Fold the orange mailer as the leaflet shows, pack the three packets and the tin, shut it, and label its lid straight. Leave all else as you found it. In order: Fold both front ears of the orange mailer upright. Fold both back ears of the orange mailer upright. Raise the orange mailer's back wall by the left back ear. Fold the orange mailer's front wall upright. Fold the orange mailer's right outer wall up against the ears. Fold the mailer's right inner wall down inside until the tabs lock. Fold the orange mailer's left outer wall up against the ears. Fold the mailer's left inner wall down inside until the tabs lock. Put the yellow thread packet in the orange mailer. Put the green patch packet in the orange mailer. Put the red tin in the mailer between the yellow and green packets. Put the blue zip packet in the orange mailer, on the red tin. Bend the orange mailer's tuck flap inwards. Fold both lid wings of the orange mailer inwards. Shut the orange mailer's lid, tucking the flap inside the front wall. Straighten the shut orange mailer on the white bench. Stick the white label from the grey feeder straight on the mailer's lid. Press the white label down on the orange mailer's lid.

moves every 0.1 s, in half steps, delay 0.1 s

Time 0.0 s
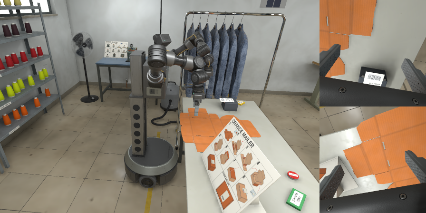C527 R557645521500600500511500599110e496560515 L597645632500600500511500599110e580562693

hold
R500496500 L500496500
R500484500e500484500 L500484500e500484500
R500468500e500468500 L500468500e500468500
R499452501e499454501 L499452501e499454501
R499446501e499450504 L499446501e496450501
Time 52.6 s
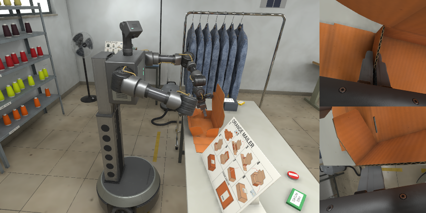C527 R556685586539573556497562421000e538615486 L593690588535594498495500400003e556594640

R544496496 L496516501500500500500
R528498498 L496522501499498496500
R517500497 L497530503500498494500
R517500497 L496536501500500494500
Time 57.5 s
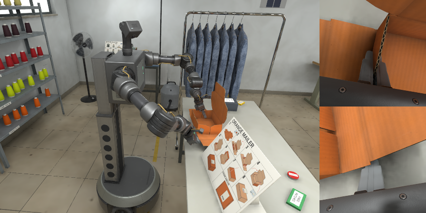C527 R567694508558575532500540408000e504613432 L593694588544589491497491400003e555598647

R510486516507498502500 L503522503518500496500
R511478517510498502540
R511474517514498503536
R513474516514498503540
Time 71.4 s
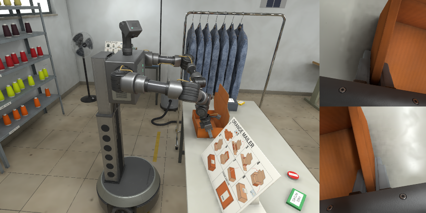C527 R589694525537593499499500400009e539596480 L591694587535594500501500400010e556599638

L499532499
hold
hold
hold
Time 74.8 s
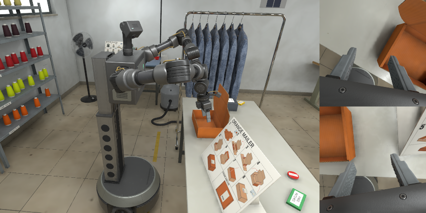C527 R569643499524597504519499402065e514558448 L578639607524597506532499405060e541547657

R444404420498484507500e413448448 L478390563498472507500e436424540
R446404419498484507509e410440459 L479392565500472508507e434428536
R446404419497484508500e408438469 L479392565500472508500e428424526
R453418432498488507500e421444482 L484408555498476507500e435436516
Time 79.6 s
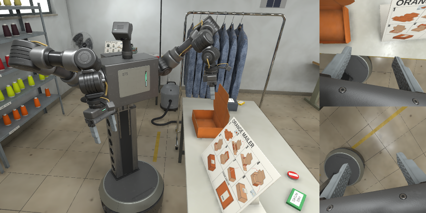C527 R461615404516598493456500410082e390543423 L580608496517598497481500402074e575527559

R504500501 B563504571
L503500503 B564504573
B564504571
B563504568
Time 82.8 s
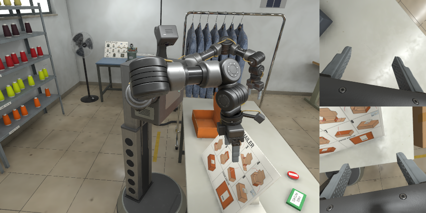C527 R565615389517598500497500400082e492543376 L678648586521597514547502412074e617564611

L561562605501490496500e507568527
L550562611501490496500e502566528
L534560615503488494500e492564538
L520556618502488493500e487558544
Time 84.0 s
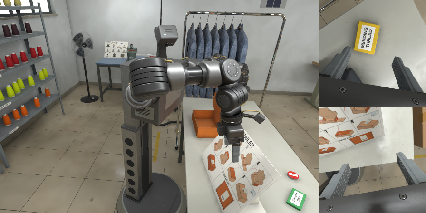C527 R565615389517598500497500400082e492543376 L686681655525594522565500424074e611595629

hold
L501498496
hold
hold
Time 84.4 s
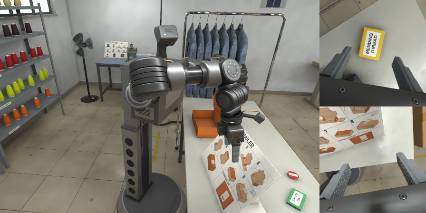C527 R565615389517598500497500400082e493543376 L686681656526594523565500424074e611595629

L510530510
L520556520
L522570523499500501500
L522566520500500500492
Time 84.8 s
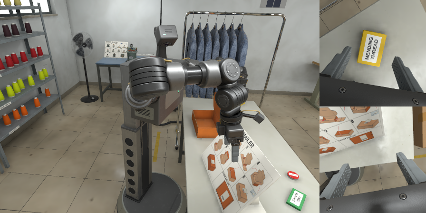C527 R565615389517598500497500400082e492543376 L689689659525594522565500424074e616604621

L515548513
L507528507
L503510503
hold
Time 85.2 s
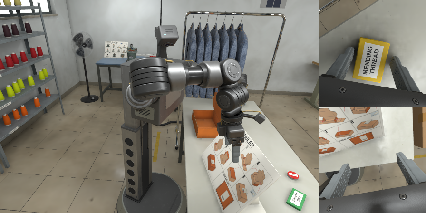C527 R565615389517598500497500400082e493543376 L691696661526594522565500424066e619616612

hold
L500500500500500500491
hold
hold
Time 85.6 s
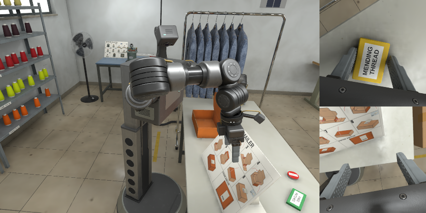C527 R565615389517598500497500400082e493543376 L691696660526594522565500424057e619616612

hold
L500500500500500500491
hold
hold
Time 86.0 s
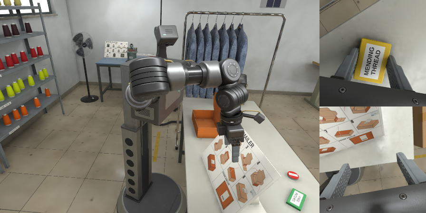C527 R565615389517598500497500400082e493543376 L691696661526594522565500424050e619616612

hold
L500500500500500500490
L500500500500500500490
L500500500500500500490
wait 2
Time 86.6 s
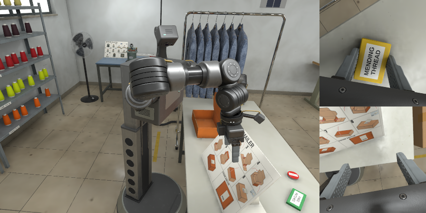C527 R565615389517598500497500400082e493543376 L691696661526594522565500424048e619616612

hold
L500494500
L500482500
L500472500
L499466499
L497472500
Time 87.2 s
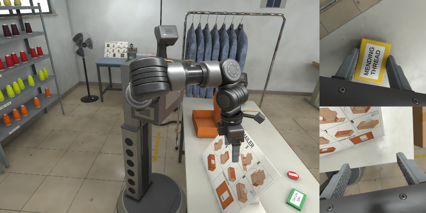C527 R565615389517598500497500400082e493543376 L691694660526594522565500424048e619613612

hold
hold
hold
hold
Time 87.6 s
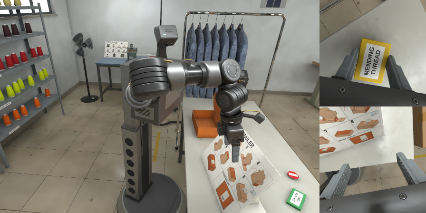C527 R565615389517598500497500400082e493543376 L691690660526594522565500424048e619609614

hold
L501500499
hold
hold
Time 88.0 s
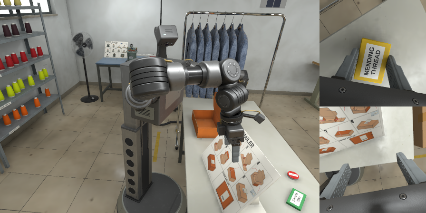C527 R565615389517598500497500400082e493543376 L691690660526594522565500424048e619610614

hold
hold
L499484470499504501500
L499464439499510501500
L498444412499516501500
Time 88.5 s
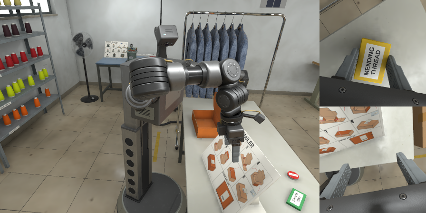C527 R565615389517598500497500400082e493543376 L691689657526594522564500423048e617604618

L494434394499518504500
L492430380499520504500
L489436382499520504500
L482446395499518504500
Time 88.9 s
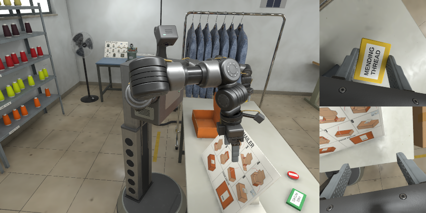C527 R565615389517598500497500400082e493543376 L691678639527595518556500417048e614595625

L473448401499516504500
L463444402499516504500e491466508
L453434392497520503500e491462508
L445426383497522503500e493448501
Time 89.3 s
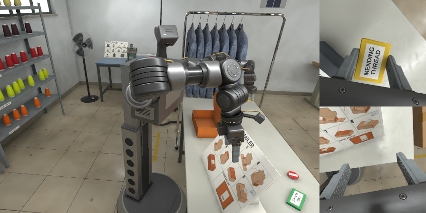C527 R565615389517598500497500400082e493543376 L685665616527595514544501410048e611586629

L445424383499522504500e499440490
L446426390499520504500e506428475
L448430395499518504500e506426469
L446432396500518503500e506428463
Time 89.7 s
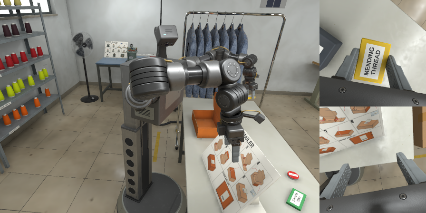C527 R565615389517598500497500400082e493543376 L676652596529595510531500405048e611577627

L446432396499518504500e505422456
L448430395499520504500e503420449
L446428393499520504500e499414442
L443428396499520504500e498420441
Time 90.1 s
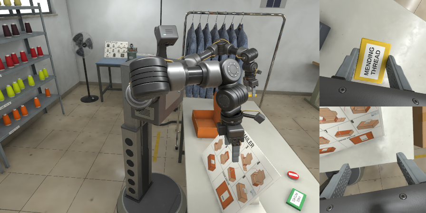C527 R565615389517598500497500400082e493543376 L665636573529596505517500401048e611558617

L438426402499520504500e489418443
L432426410500520503500e479418447
L425426423500518503500e475428457
L417426432500518503500e472438469
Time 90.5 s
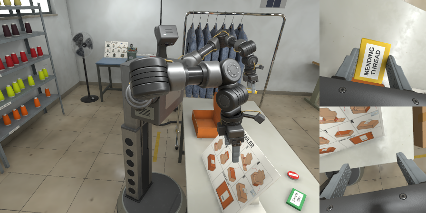C527 R565615389517598500497500400082e493543376 L653621555529596501503500400048e608543607

L410424439500518503500e461434474
L414432449500516503500e452430477
L442454467500510503500e463450485
Le486480494
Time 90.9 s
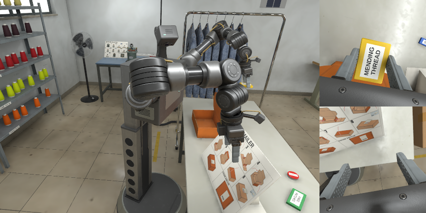C527 R565615389517598500497500400082e493543376 L638609544529596498492500400048e602533604

hold
hold
L501502501499500501500
hold
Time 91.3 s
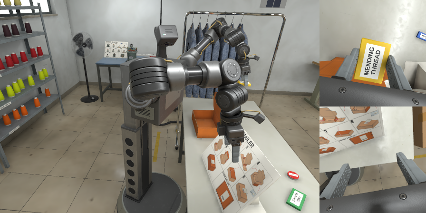C527 R565615389517598500497500400082e493543376 L636607543527596497490500400048e600531603

B500500501
B500500506
B499500516
B498500528
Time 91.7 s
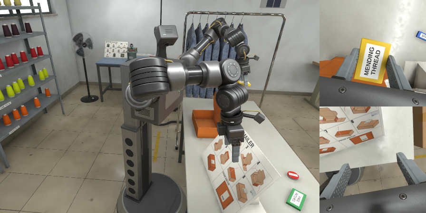C527 R566615389517598500499500400082e495543376 L635606544528596497491500400048e598531606

R501498504 L500500506 B497500539
R501498504 B497500549
R501498504 B496500556
L500500503 B496500564
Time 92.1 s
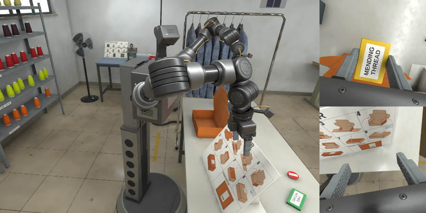C527 R581615401517598502511500401082e515543378 L629606563528596501504499400048e584531621

B496500570
B495500575
R500500503 B495500576
B495500579
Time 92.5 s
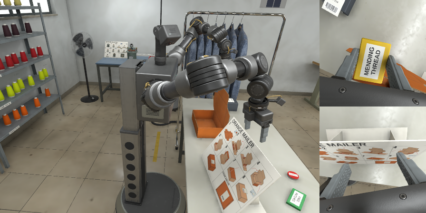C527 R604615424516598506532500405082e544543388 L616607592527596506525499403048e558531640

B495500578
B495500577
B495500575
B495500571
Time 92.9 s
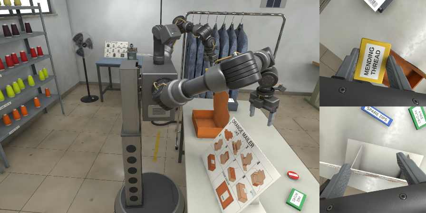C527 R621615454515598509554500416082e571543405 L593606620525596512547499412048e526531652

B496500562
B496500555
B497500547
R501500496 B497500537
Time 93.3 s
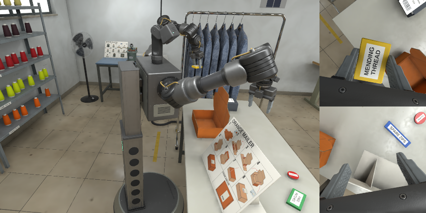C527 R629615479513599512568500427082e588543421 L571606638522596517563499422048e502531657

L503500497 B498500527
R499500496 B499500516
R499500496 L503498497
hold
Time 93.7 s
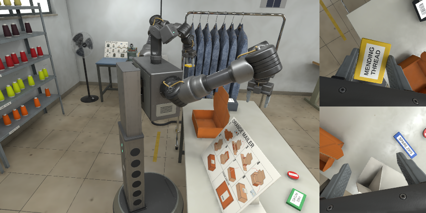C527 R631615489512599513573500432082e593543426 L563607644521596518568499427048e494531658

hold
hold
hold
hold
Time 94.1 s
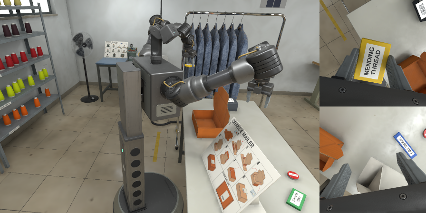C527 R632615488512598513573500432082e593543426 L563606643521596518568499427048e494531657

hold
hold
L513534462501512499500
L526568427501522499500
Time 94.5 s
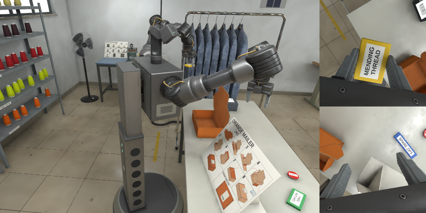C527 R631615489512598513573500432082e593543426 L563607643521596518568499426048e496531657

L535590404501530499500
L537590400500530497500e589518477
L534590400499530496500e595522469
L532588401499530496500e602528462
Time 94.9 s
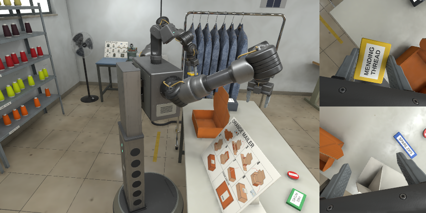C527 R632615489512598513573500432082e593543426 L570624625525596515552500415048e514535653

L532588401500530497500e608538456
L535590401500532497500e611546448
L535590401500532497500e607554441
L535590401500530497500e603560436
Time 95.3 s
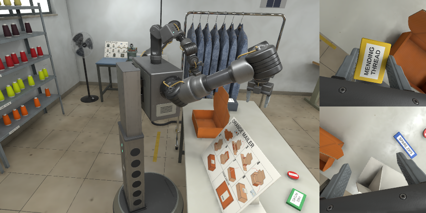C527 R631615489512598513573500432082e593543426 L576639608529595511536500407048e530540645

L535590401500530497500e598568432
L534588403499530496500e589574430
L534586406500530494500
L531586411501528496500
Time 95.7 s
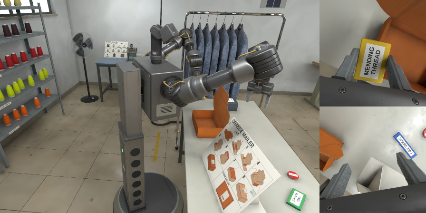C527 R631615488512598513573500432082e593543426 L583659587532595504514500401048e553557629

L526586427500522497500
L518586449500516497500
L510586473e530578476
L503588492e521576488
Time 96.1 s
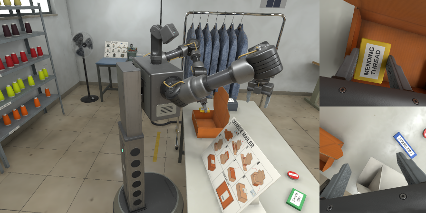C527 R632615488512598513573500432082e593543426 L588676573534594500500500400048e563573620

L501586499e516576493
L500582500e510574499
L500560500500502500500e506560503
R502504493 L500534500500502500510e501540507
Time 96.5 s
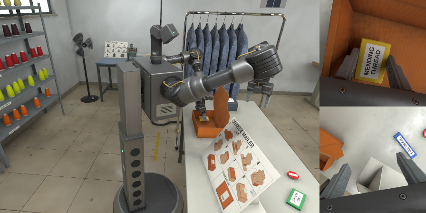C527 R631615489512598513573500432082e593543426 L589693573534594500499500400048e565587620

R512532458 L499512501500500500500e500518506
R524562418501500499500 L499504501e499508504
R532580393503502497500
R534584386
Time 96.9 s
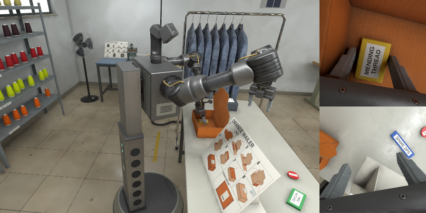C527 R634623479512598513573500432082e592551416 L588695573534594500499501400058e565589620

R532582390501502499500
R531584391 L500498500
R532582393500502497500 L500478500
R532582390 L500454500
